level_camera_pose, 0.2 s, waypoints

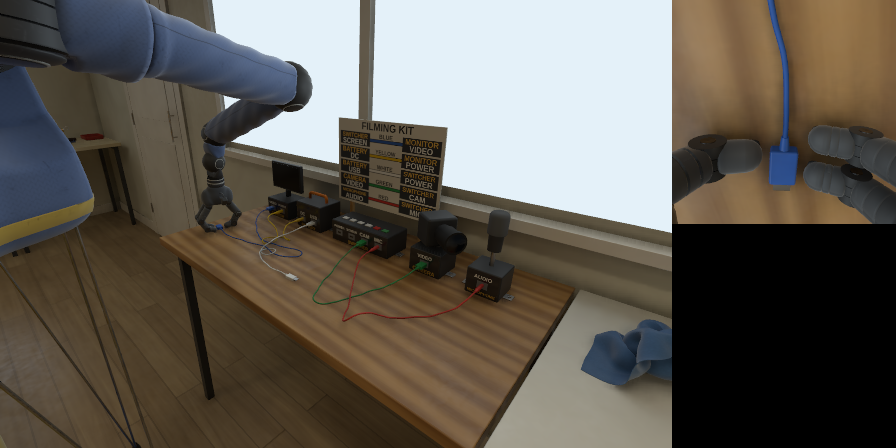R -446 538 1269, -6 100 6, -84 -2 -54, 31, tips 0 -27 157, 15 26 158, -15 26 160. Base. Camera 540, 0 38 92, 100 1 0
R388635567494600506416498446031t500500500i500500500m500500500 B500500500

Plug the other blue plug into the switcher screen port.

R389636567494600506416498446025t500504499i500497500m500496498
